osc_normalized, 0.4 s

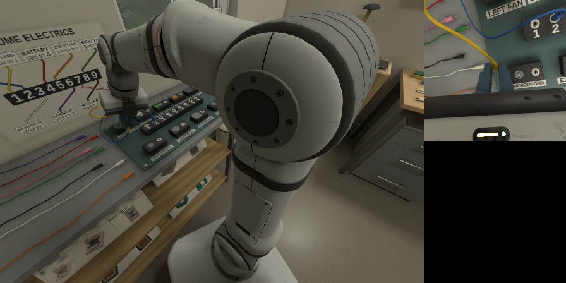R 468 203 925, 19 27 -94, 26 -94 -22, 11. Base. Camera -3 116 1245, 63 -29 -71, -42 -91 0

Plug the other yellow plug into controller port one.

[0.187, -0.371, -0.154, -0.018, -0.516, 0.312, 1.00, 0.000, 0.000, 0.000]
